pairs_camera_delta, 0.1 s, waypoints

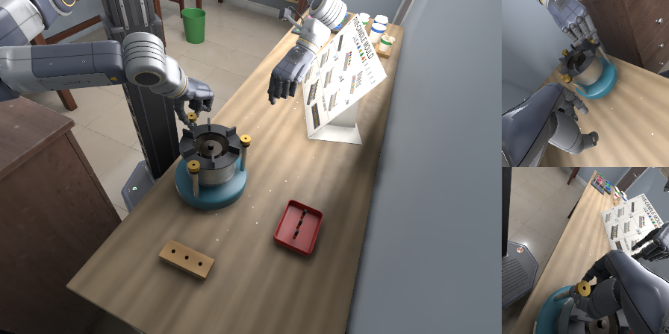R -150 -128 691, -10 63 77, 54 -62 57, 11, tips 16 29 124, 15 64 125, 6 45 63, -10 43 56, -22 42 51. L 79 -198 765, -10 63 77, 66 -54 52, 21, tips 15 -22 125, 15 -72 125, 7 -43 74, -10 -40 66, -21 -39 60. Base. Camera 649, 10 -63 -77

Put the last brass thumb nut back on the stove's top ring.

R: position x=-1 y=+3 z=+4 rotation rx=+0.0 ry=+0.0 rz=+0.1 grip=-11 thumb thumb_x=+1 thumb_y=+20 thumb_z=-7 index index_x=+3 index_y=-19 index_z=-6 middle middle_x=+0 middle_y=-1 middle_z=+0 ring ring_x=+0 ring_y=-1 ring_z=+0 little little_x=+1 little_y=-1 little_z=+0 | L: position x=-1 y=+0 z=-1 rotation rx=-0.1 ry=+0.5 rz=+0.4 grip=-1 thumb thumb_x=+0 thumb_y=+0 thumb_z=+0 index index_x=+0 index_y=+0 index_z=+0 middle middle_x=+0 middle_y=+0 middle_z=+0 ring ring_x=+0 ring_y=+0 ring_z=+0 little little_x=-1 little_y=-1 little_z=+0 | base forward=+0 left=+0 turn_left=+0.0
